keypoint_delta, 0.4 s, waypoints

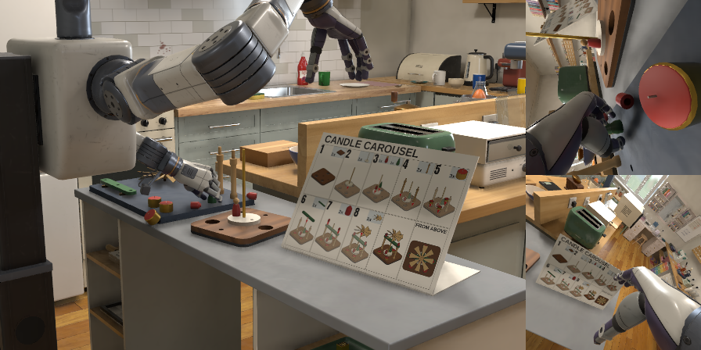R 137 128 1395, 0 100 0, 80 0 60, 96, tips 15 -12 123, 21 106 124, 4 106 125, -13 107 122, -28 104 102. L -149 531 1974, 40 68 61, -84 0 54, 24, tips 15 -19 124, 15 -74 126, 6 -43 74, -10 -40 66, -21 -39 60. Base. Camera 563, 0 23 97, 100 0 0

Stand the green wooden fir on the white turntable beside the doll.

L500500500510500493490500507t500492500i500511500m500500501r500500501l501500500 B500500500
